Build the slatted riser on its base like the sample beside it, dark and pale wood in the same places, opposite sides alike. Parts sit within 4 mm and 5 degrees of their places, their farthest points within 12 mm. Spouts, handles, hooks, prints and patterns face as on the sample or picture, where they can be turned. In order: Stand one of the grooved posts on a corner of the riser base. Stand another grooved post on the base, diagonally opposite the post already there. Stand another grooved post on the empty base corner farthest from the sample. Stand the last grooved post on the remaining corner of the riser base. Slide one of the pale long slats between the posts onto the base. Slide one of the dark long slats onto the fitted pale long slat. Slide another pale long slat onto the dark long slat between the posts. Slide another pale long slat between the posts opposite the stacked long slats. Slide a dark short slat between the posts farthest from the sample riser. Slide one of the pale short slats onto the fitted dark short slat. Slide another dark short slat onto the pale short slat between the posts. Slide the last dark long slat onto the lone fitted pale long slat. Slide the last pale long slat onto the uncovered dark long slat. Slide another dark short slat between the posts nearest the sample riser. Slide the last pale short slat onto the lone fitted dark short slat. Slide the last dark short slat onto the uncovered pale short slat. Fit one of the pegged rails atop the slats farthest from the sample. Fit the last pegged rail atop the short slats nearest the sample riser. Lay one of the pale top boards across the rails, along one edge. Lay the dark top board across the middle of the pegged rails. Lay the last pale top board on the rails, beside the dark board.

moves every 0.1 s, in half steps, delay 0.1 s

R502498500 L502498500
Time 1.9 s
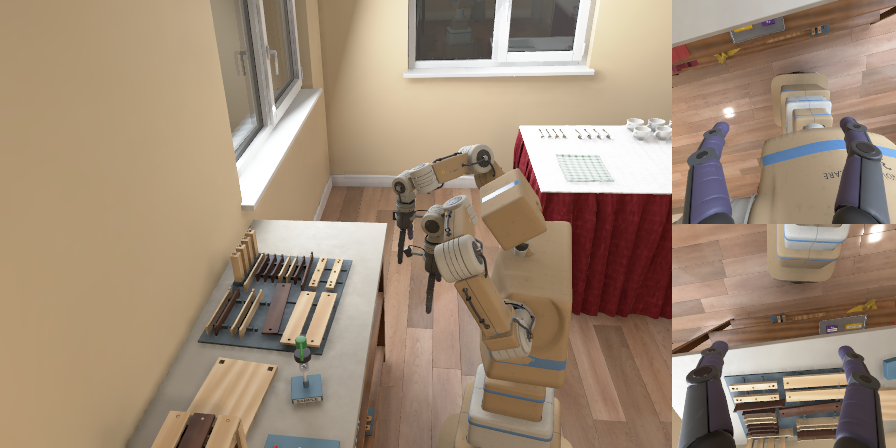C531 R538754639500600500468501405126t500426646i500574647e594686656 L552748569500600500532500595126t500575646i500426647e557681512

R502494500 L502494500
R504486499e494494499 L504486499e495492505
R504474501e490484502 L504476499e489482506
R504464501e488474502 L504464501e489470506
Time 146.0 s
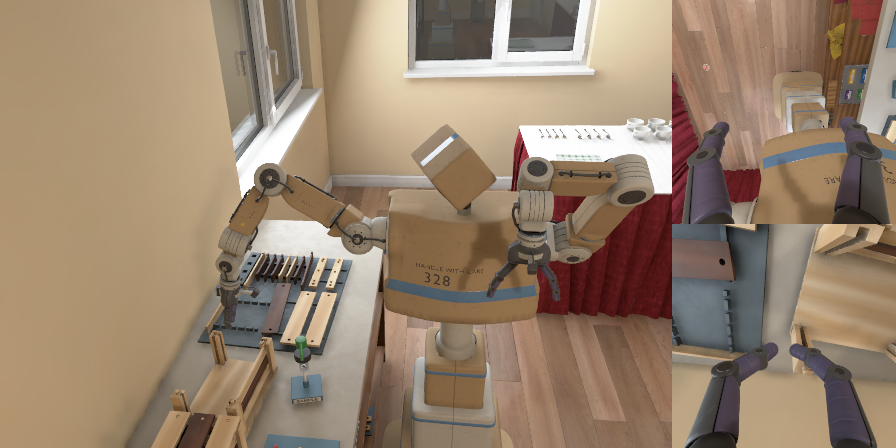C531 R397782590483598501478497402013t500485646i500514647e443671609 L595710514500600501401500515126t500575646i500426647e649645528

R465512593475574515500
R465512593473574515500
R466512591471572515500
R466516591467572512500
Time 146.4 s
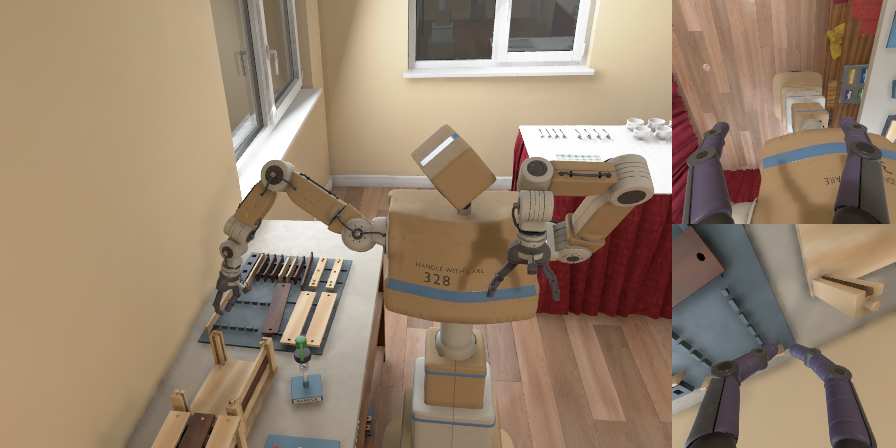C531 R389785607473596495437478425013t500485646i500514647e446675619 L595710514500600501401500515126t500575646i500426647e649645528

R466518591466570510500
R466520591466568510500
R466524591464568509500
R469528586464564507500
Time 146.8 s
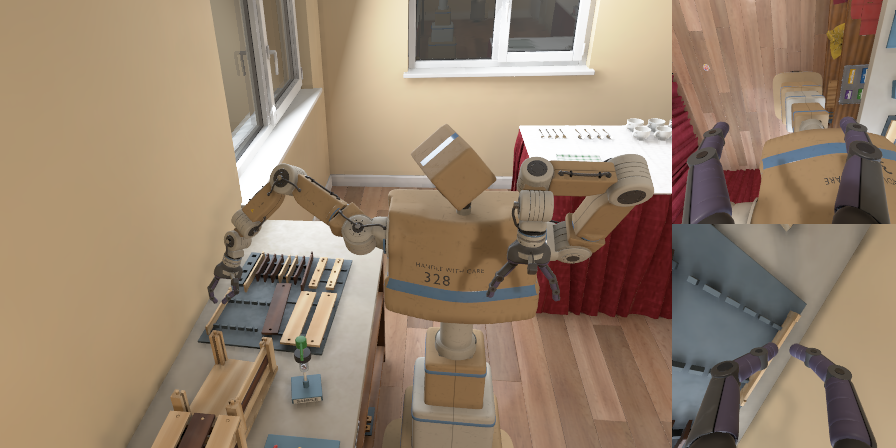C531 R380790628460591487411458481013t500485646i500514647e452689636 L595710514500600501401500515126t500575646i500426647e649645528

R474530572466554506500
R481532553475540503500
R489534535484524501500
R495528515494512501500
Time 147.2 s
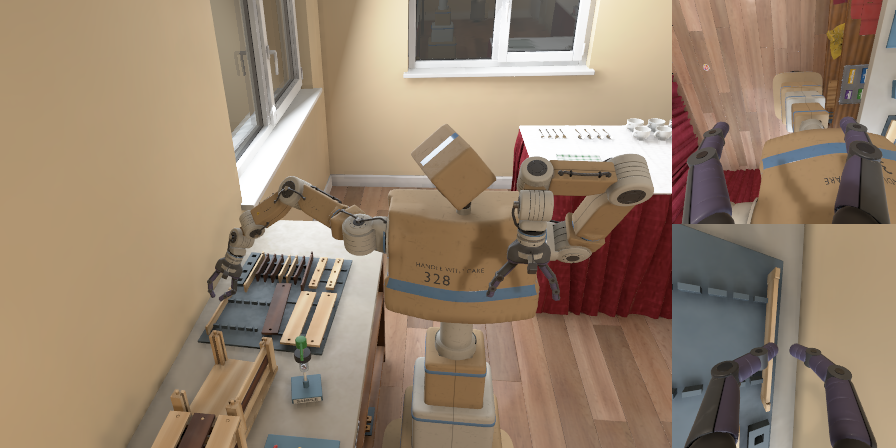C531 R375798640454587482412457517013t500485646i500514647e454703642 L595709515500600500401500515126t500575646i500426647e649645528

R499520504
R502508500
R502502500
hold
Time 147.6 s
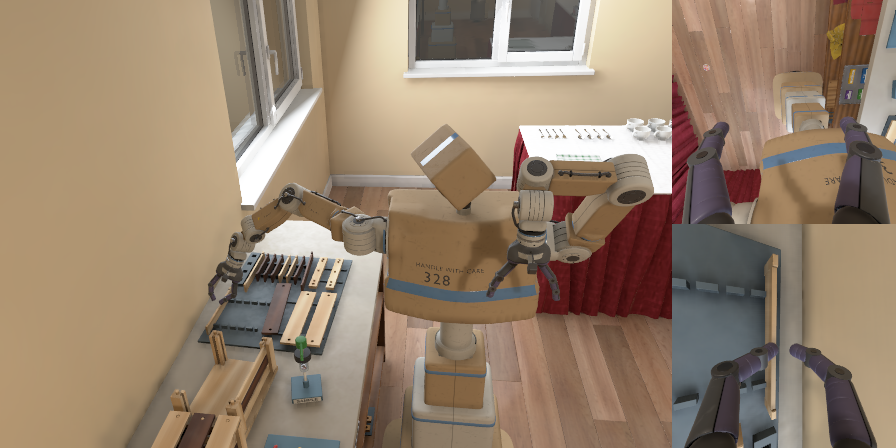C531 R375801640453587483412456519013t500485646i500514647e454707641 L595710515500600500401500515126t500575646i500426647e649645528

hold
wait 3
R503496496
hold
hold
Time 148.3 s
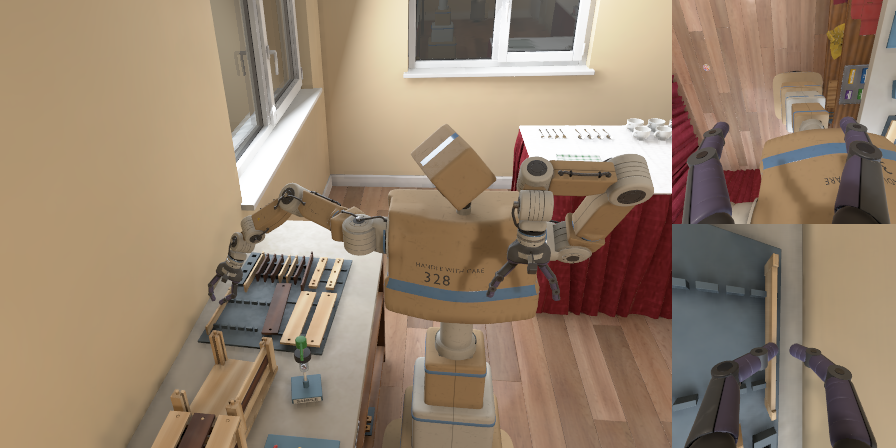C531 R375801640453587483412456519013t500485646i500514647e454707641 L595710515500600500401500515126t500575646i500426647e649645528

hold
R504514499498502502500
R505530495
R505534497
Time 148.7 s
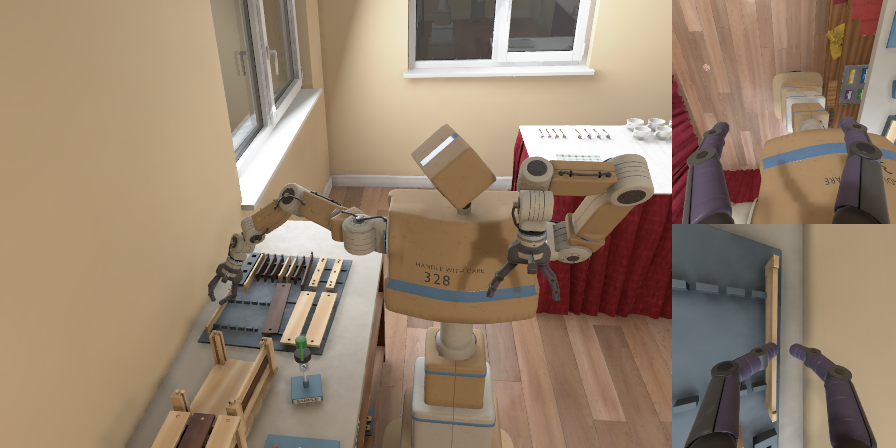C531 R375804639453586482412456520013t500485646i500514647e454710641 L595710515500600500401500515126t500575646i500426647e649645528

R502528498
R502518498e498528498
R502510500e500520498
Re502510498
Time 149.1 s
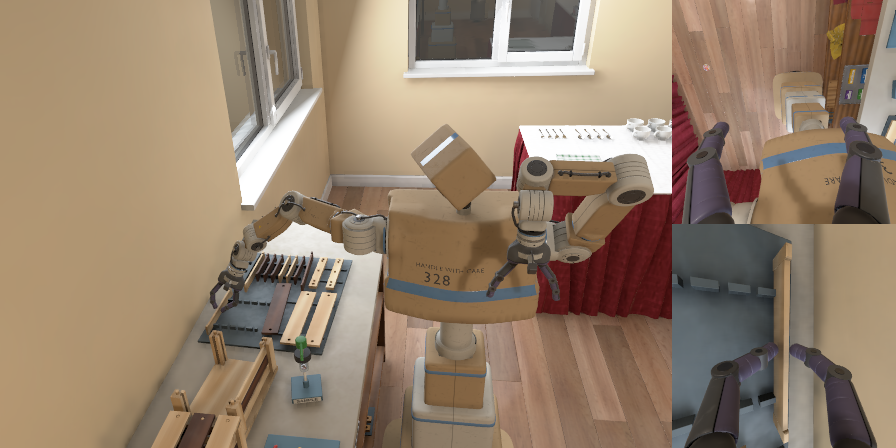C531 R375810639452586482413456520013t500485646i500514647e454715641 L595709515500600500401500515126t500575646i500426647e649645528

hold
hold
hold
Rt500505500i500495500
hold
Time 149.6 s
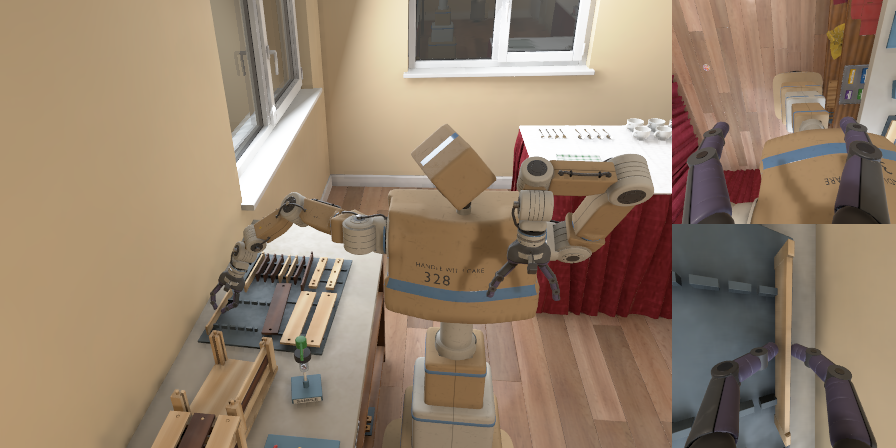C531 R375810639452586482413456520013t500485646i500514647e454715641 L595710515500600500401500515126t500575646i500426647e649645528

Rt500505500i500494500
Rt500501499i500498499
Rt500511494i500483491
Rt500522488i500469481
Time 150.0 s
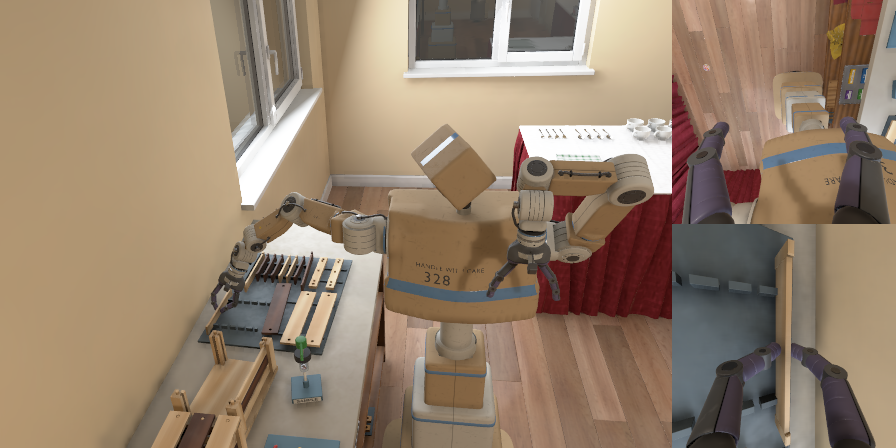C531 R375810639452586482413456520006t500488646i500511647e454715641 L595710515500600500401500515126t500575646i500426647e649645528

Rt500528483i500462473
hold
R500492500i500464475
R500482500502500498500
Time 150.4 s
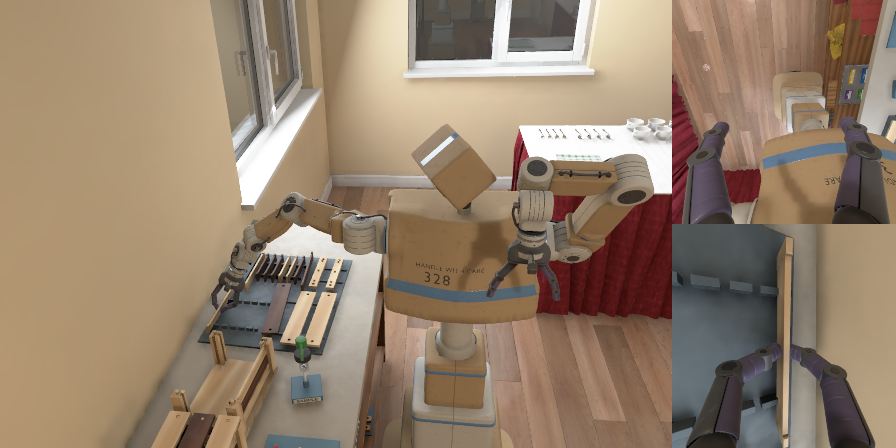C531 R375810639453586482412456520001t500491645i500508645e454715641 L595710515500600500401500515126t500575646i500426647e649645528

R500472500
R500464500
R502466500
R502468500
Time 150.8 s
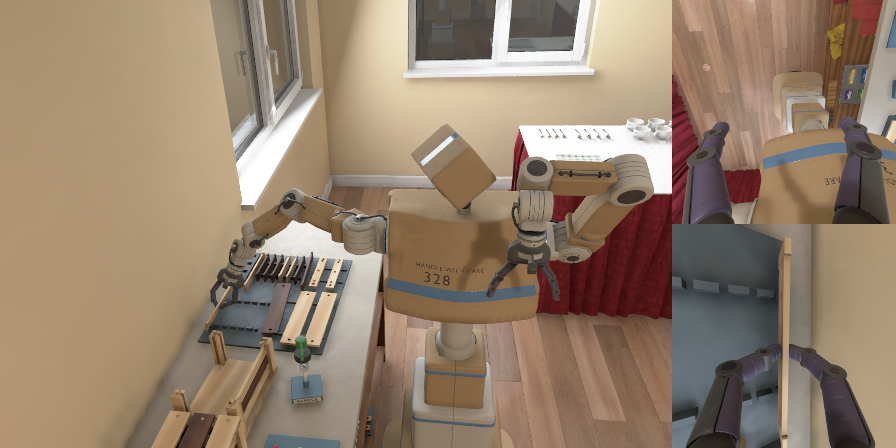C531 R375805639453587484412457520000t500491645i500508645e454710642 L595710515500600500401500515126t500575646i500426647e649645528

R502476498
hold
hold
hold
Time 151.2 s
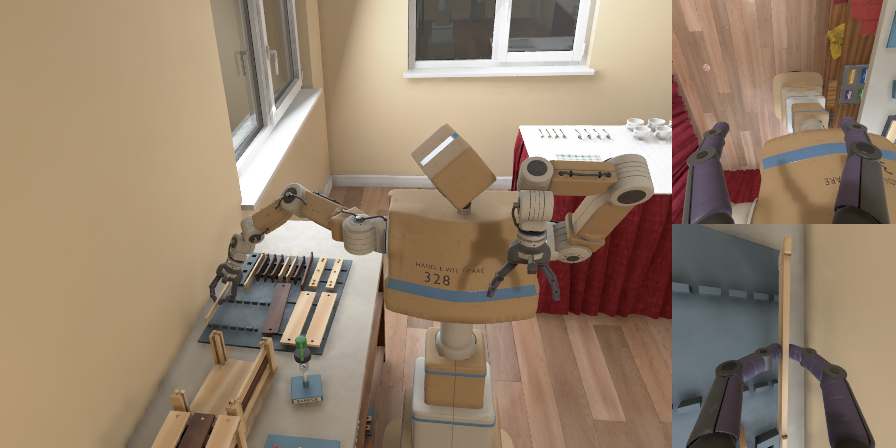C531 R375802639453587483412457520000t500491645i500508645e455708642 L595710515500600500401500515126t500575646i500426647e649645528

R502496500
R502492500
R502476498
R504456491
R504436470500500498500
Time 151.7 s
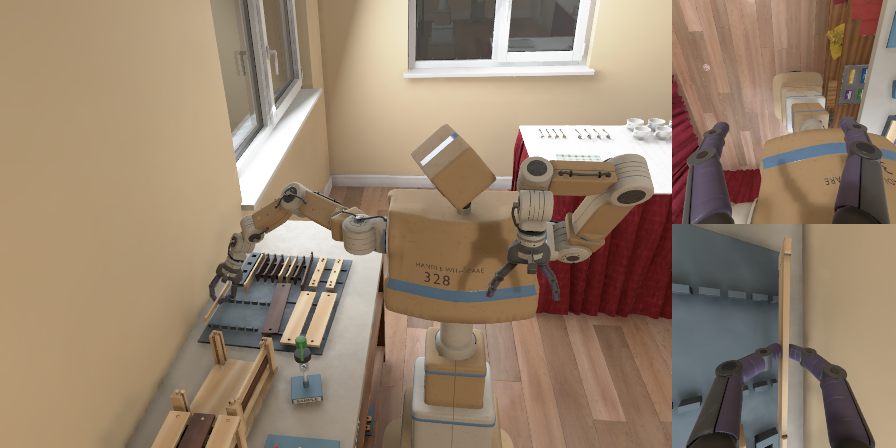C531 R375799639453587483412457520000t500491645i500508645e456704643 L595709515500600500401500515126t500575646i500426647e649645528

R505426444499500496500
R506428416498500491500
R509434394496502489500
R509442380496502489500
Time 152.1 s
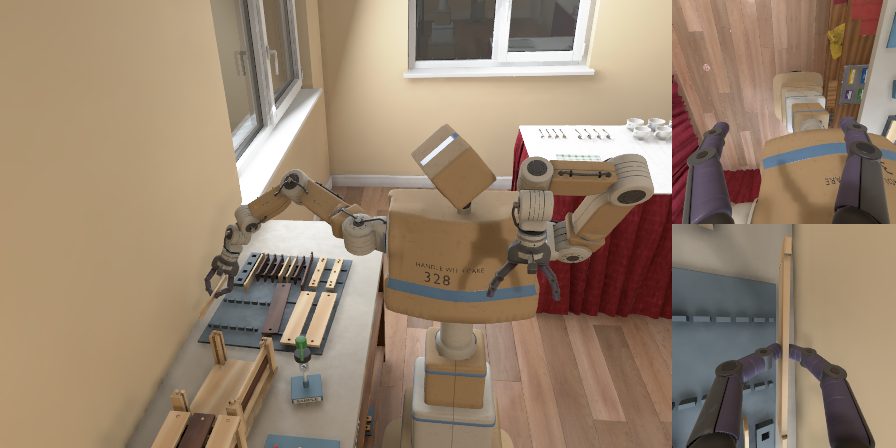C531 R376784625457589483410461521000t500491645i500508645e455691640 L595710515500600500401500515126t500575646i500426647e649645528

R508450377496500489500e468460455
R508458375496500487500e461470448
R511464374496502487500
R509468371496502489500
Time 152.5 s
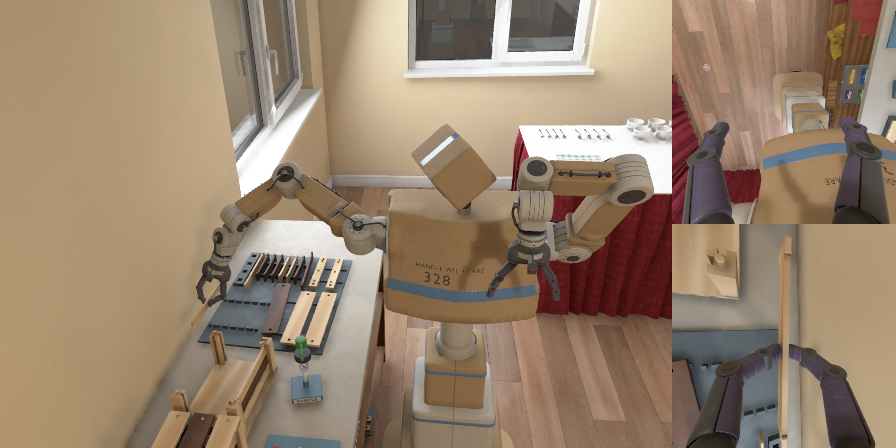C531 R378775599465592482408469522000t500491645i500508645e448685630 L595710514500600500401500515126t500575646i500426647e649645528

R509470371496500489500
R511476374496500489500
R511480374496502489500
R509486382496502489500
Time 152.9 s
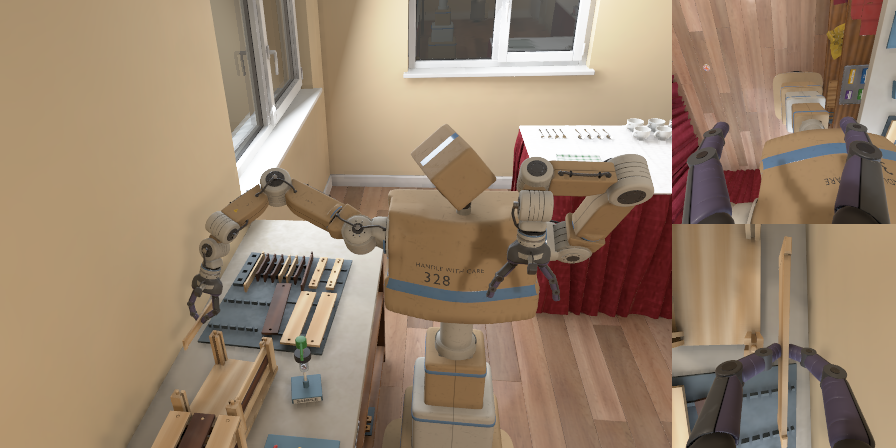C531 R380770571472594480406477524000t500491645i500508645e439686616 L595710514500600500401500515126t500575646i500426647e649645528

R507494391496502489500
R506504416497500493500
R507514442497500495500
R505516473
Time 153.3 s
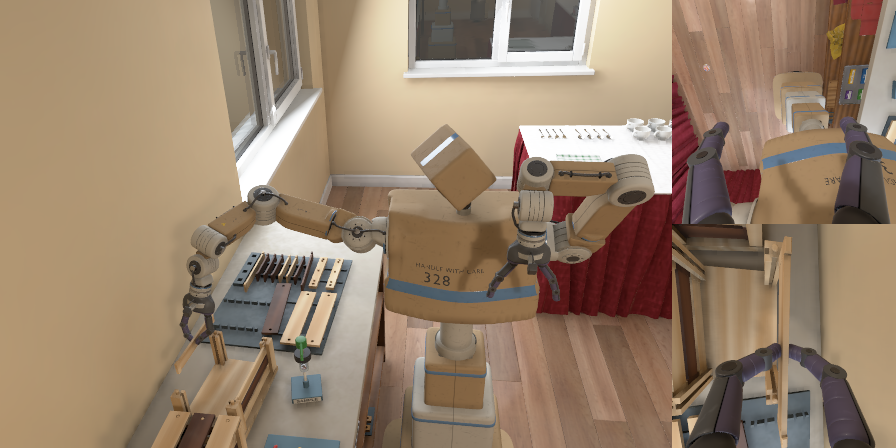C531 R381770550479595479404484525000t500491645i500508645e432693603 L595710514500600500401500515126t500575646i500426647e649645528

R504518491
R502514500
R502510502
R502504502
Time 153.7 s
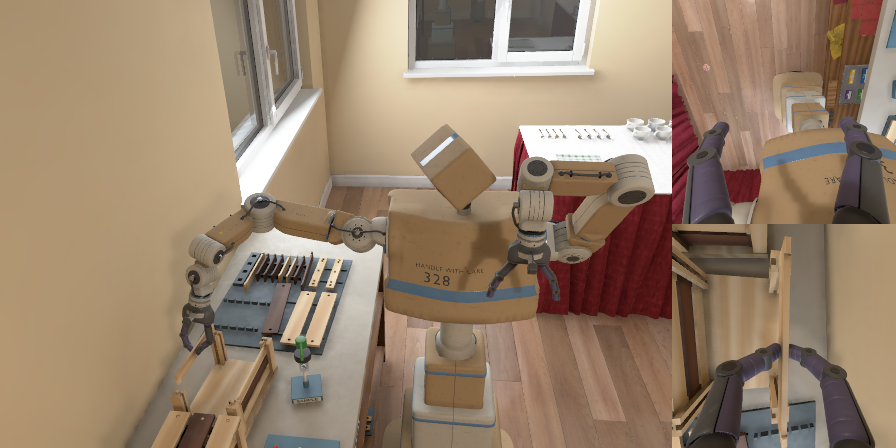C531 R381775548479595478404485525000t500491645i500508645e432695602 L595709514500600500401500515126t500575646i500426647e649645528

R504502503
R504502503
hold
hold
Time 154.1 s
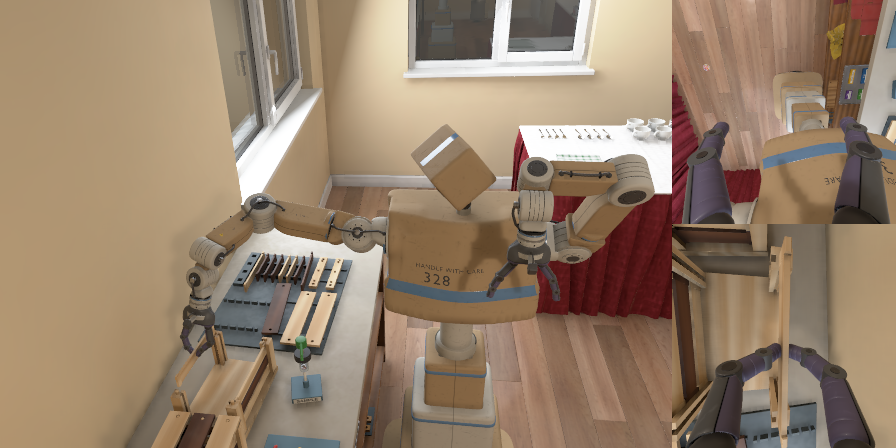C531 R381776547479595478404485525000t500491645i500508645e432695602 L595710514500600500401500515126t500575646i500426647e649645528

hold
hold
hold
R503496505
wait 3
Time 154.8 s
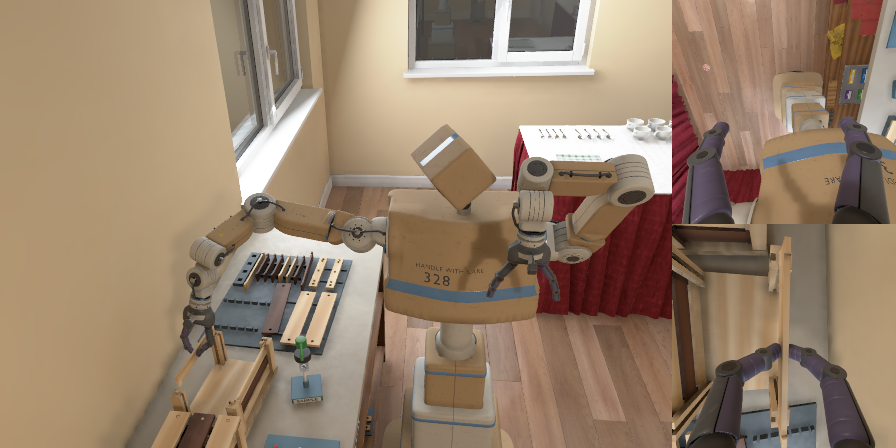C531 R381776548479595478404485525000t500491645i500508645e432695602 L595710514500600500401500515126t500575646i500426647e649645528

R504498503500500498500
R501504504499500494500
R501508504498500489500i500465477
R501508504
R502506502498500498500
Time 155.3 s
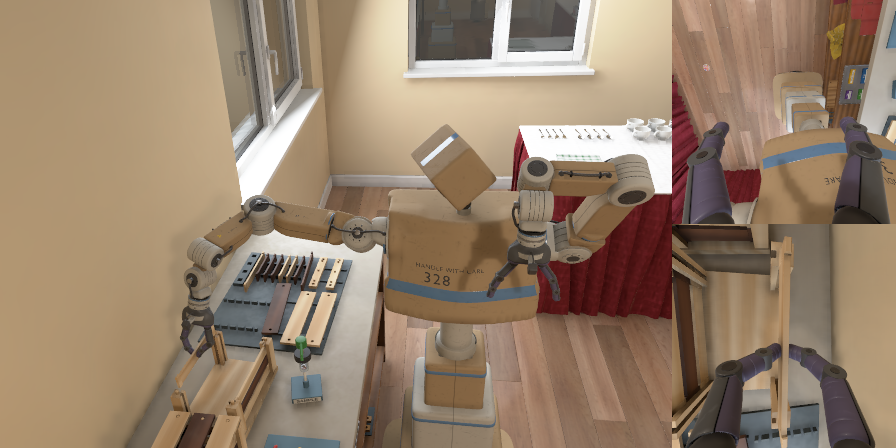C531 R381778548484596477404490525000t500491645i500508645e431697600 L595710514500600500401500515126t500575646i500426647e649645528

R504508503
R504508503
R504508503
R504508503
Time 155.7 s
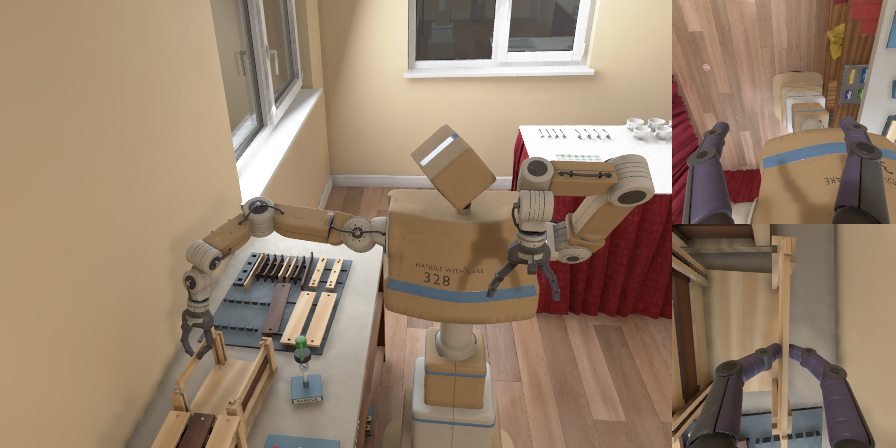C531 R381780548485596477404491525000t500491645i500508645e431697600 L595709514500600500401500515126t500575646i500426647e649645528

R504496503
hold
hold
hold
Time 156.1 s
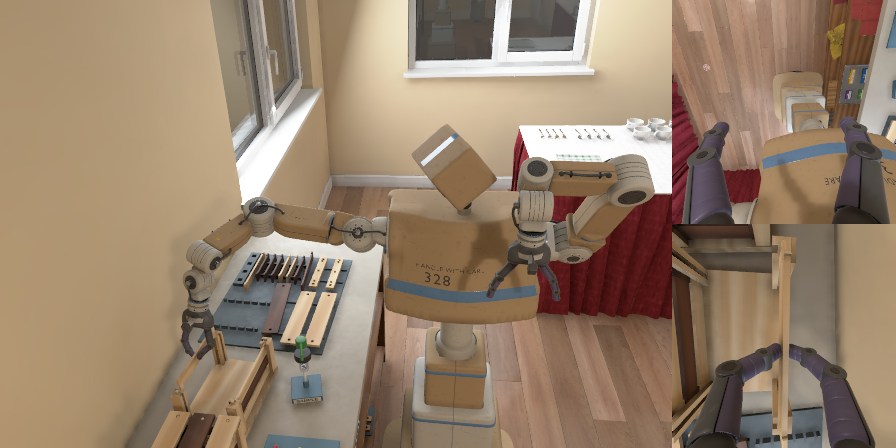C531 R381780548485596477404491525000t500491644i500508645e431697600 L595710514500600500401500515126t500575646i500426647e649645528

hold
hold
R504490503
R504486503
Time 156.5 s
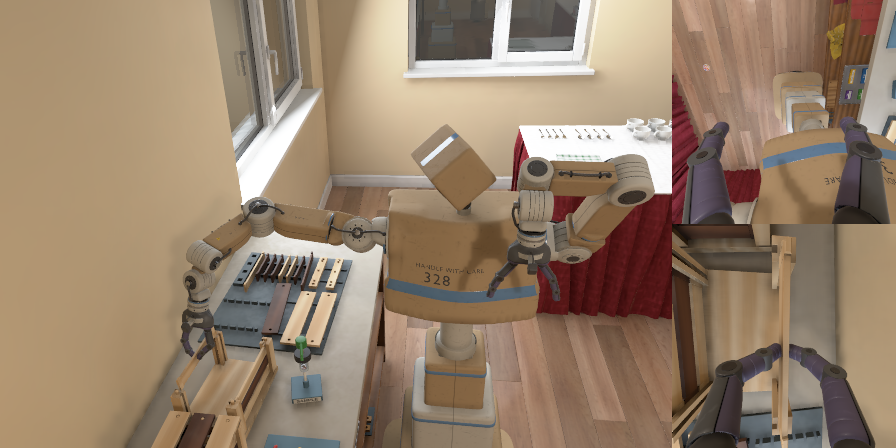C531 R381780548485596477404491525000t500491644i500508645e431697600 L595710514500600500401500515126t500575646i500426647e649645528

R502484500
R502488500
R504492503
R504494503
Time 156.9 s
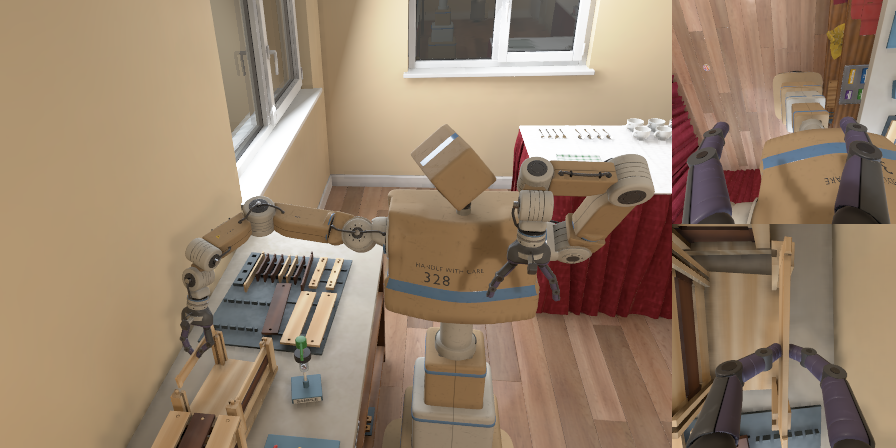C531 R381777548485596477404491525000t500491644i500508645e431696600 L595710514500600500401500515126t500575646i500426647e649645528

hold
hold
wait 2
R504498501498498498500
R504502499
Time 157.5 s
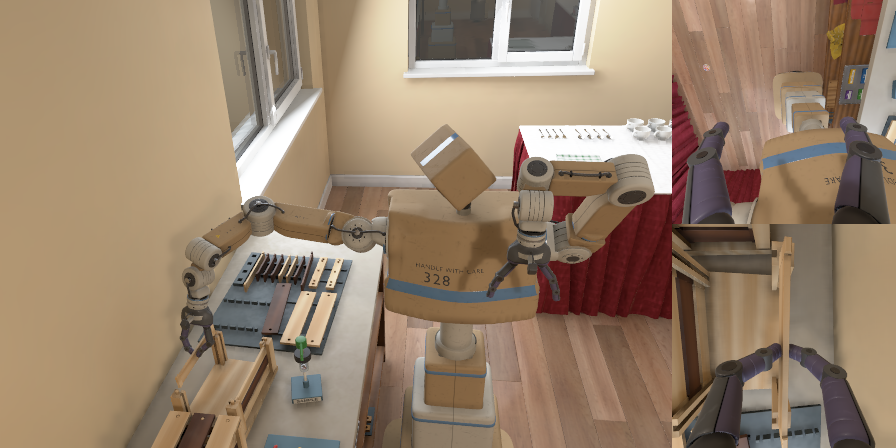C531 R381777548485596477404491525000t500491644i500508645e431697600 L595710514500600500401500515126t500575646i500426647e649645528

R504506501498500500500
R504508501
R504508503
R504508503
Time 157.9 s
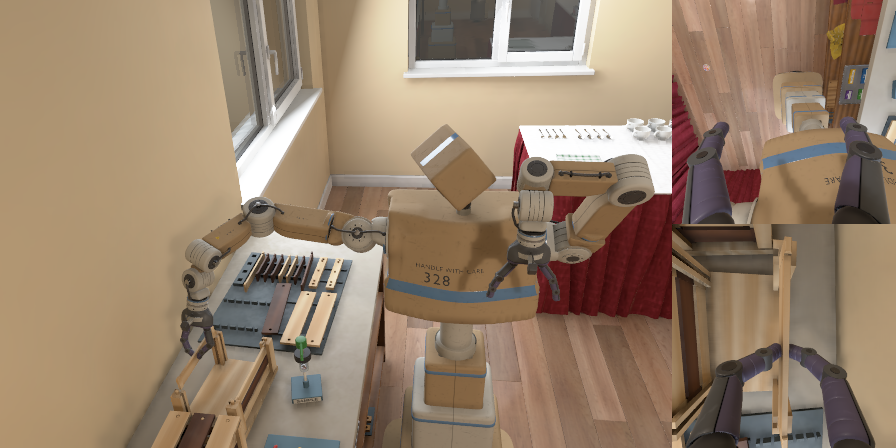C531 R381779548486596476404492525000t500491644i500508645e431697600 L595710514500600500401500515126t500575646i500426647e649645528

R504508503
R504496503
hold
hold
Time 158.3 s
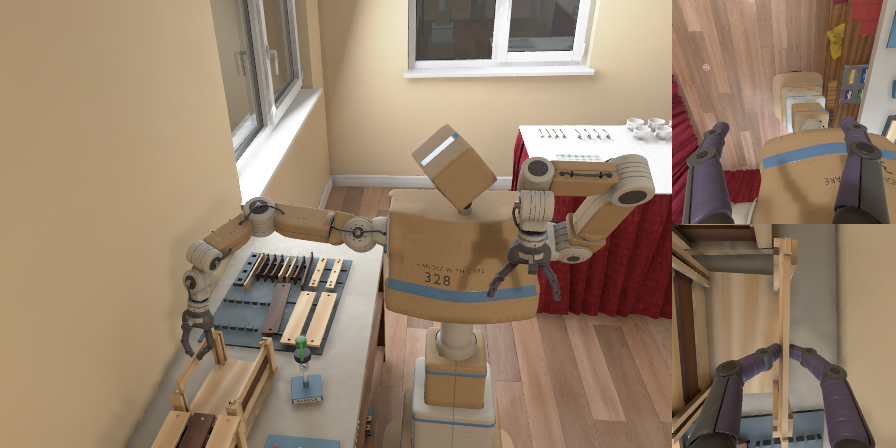C531 R381779548486596476404492525000t500491644i500508645e431697600 L595710514500600500401500515126t500575646i500426647e649645528

hold
hold
hold
R502492500
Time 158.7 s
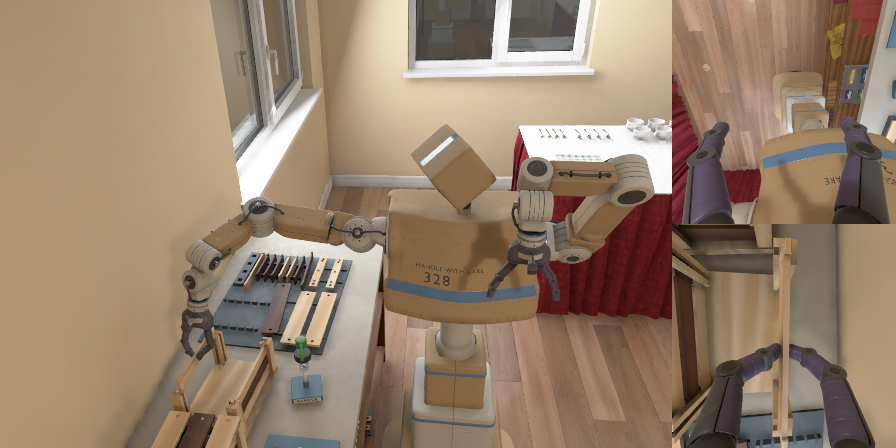C531 R381780548486596476403492525000t500491644i500508645e431697600 L595710514500600500401500515126t500575646i500426647e649645528

R502486500
R504484503
R504486503
hold
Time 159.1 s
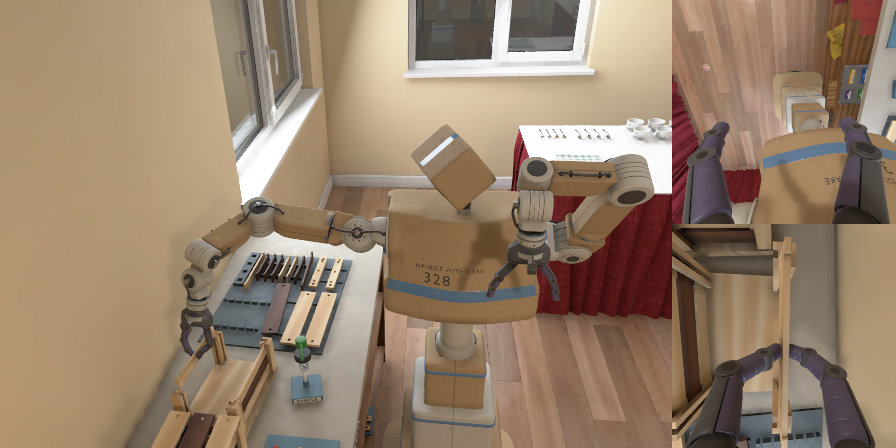C531 R381778548486596476404492525000t500491644i500508645e431697600 L595710514500600500401500515126t500575646i500426647e649645528

R504494503
hold
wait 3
R504500503
R504502503
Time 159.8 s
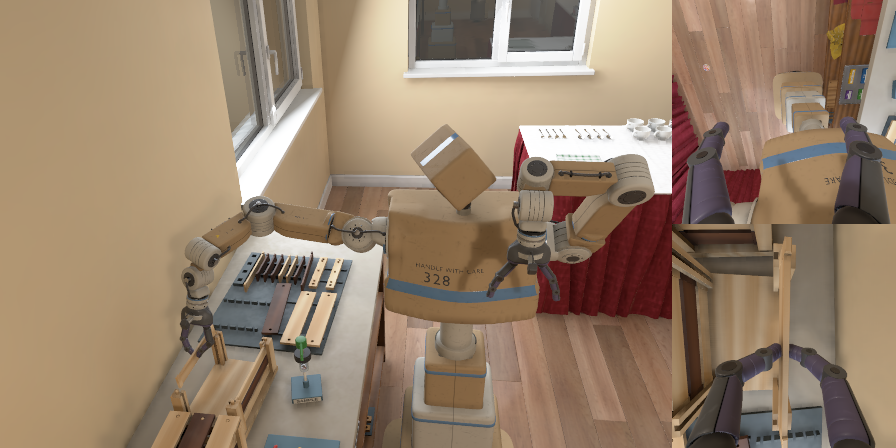C531 R381777548486596476404492525000t500491644i500508645e431697600 L595710514500600500401500515126t500575646i500426647e649645528

R504506503498500500500
R504508503
R502508502
R502508502
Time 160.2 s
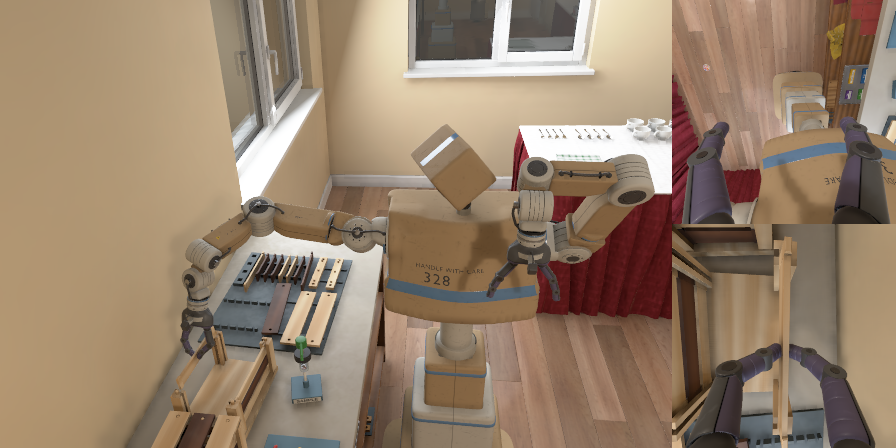C531 R381779548486596475403493525000t500491644i500508645e431697600 L595710514500600500401500515126t500575646i500426647e649645528

R504508503
R504496503
hold
hold
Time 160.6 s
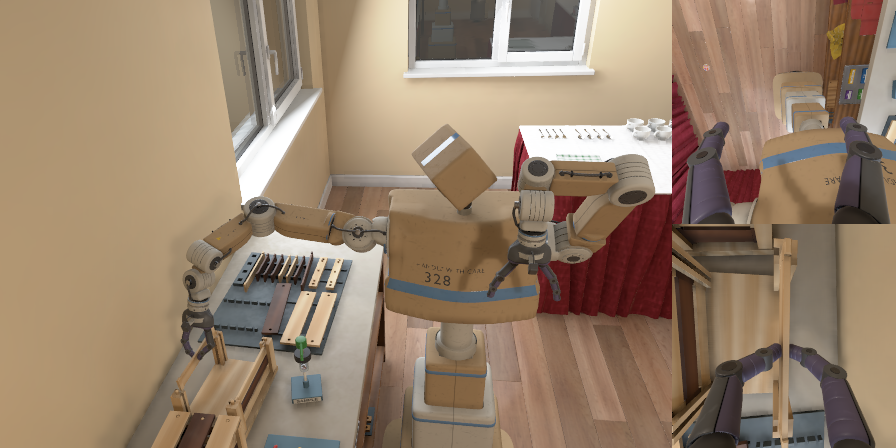C531 R381780548486596475403493525000t500491644i500508645e431697600 L595710514500600500401500515126t500575646i500426647e649645528

hold
hold
hold
R504492503
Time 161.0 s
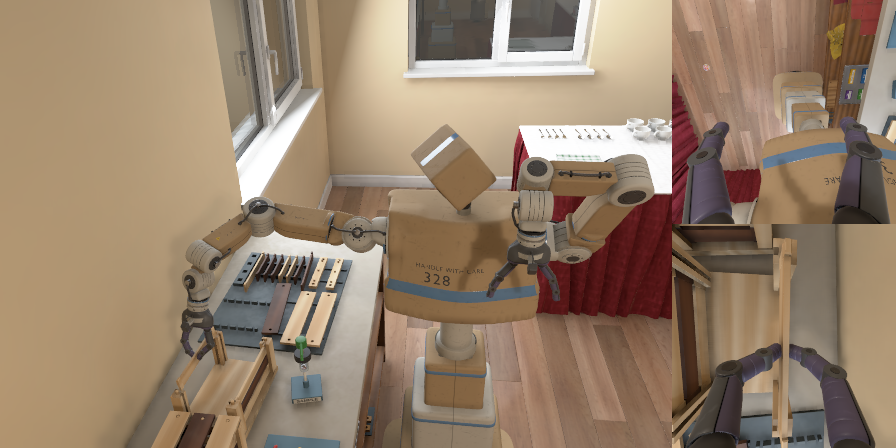C531 R381780548486596475403493525000t500491644i500508645e431697600 L595710514500600500401500515126t500575646i500426647e649645528

R504486503
R504484501
R502486500
R502490502
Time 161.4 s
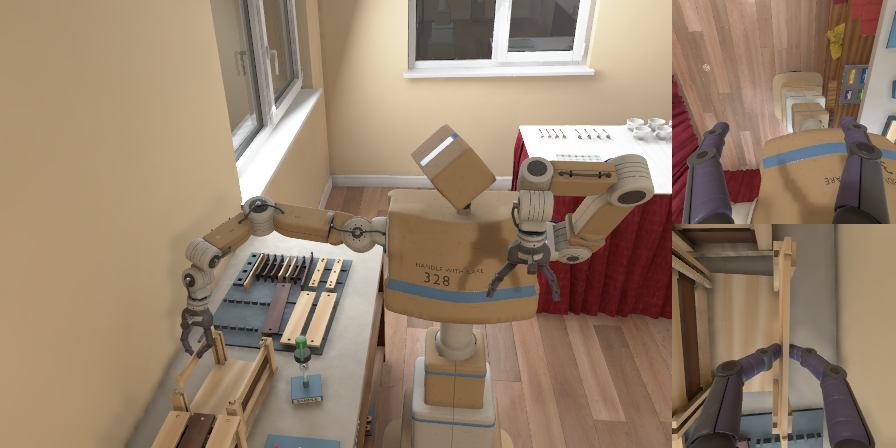C531 R381778548486596475403493525000t500491644i500508645e431696601 L595710514500600500401500515126t500575646i500426647e649645528

hold
hold
hold
R504496503501500504500
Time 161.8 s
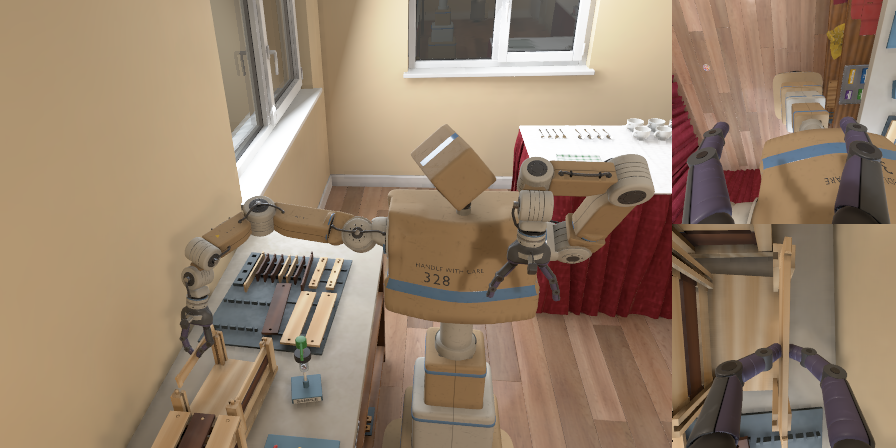C531 R381777548486596475403493525000t500491644i500508645e431696601 L595710514500600500401500515126t500575646i500426647e649645528

R504498503503500515500
R506502503503500517500
R506504503
R504506503
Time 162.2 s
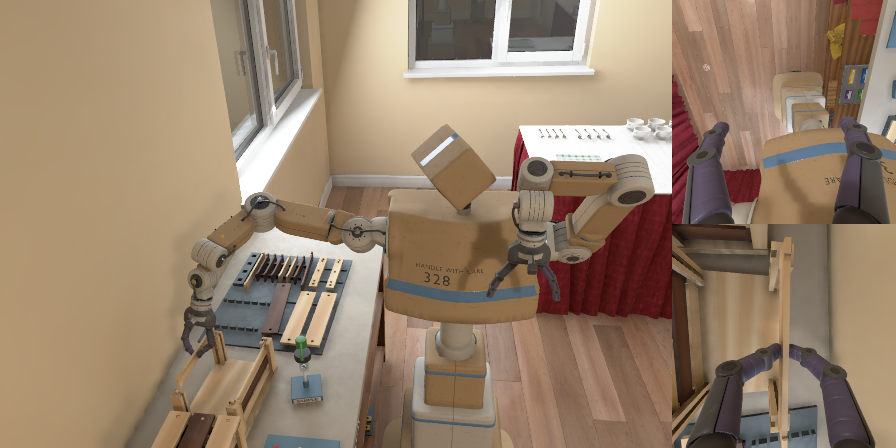C531 R381778548478595477404484525000t500491644i500508645e432695603 L595710514500600500401500515126t500575646i500426647e649645528

R502508500
R502510500
R504508503
R504506503
